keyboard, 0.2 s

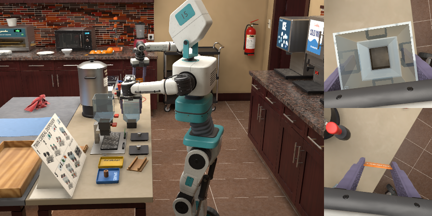R -171 648 2548, -8 98 19, 92 0 40, 63. L -210 805 2301, -2 95 32, 100 0 4, 110. Base. Camera 1713, 0 32 95, 100 0 0

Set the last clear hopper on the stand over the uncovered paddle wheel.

R> x6 L> r10 x8
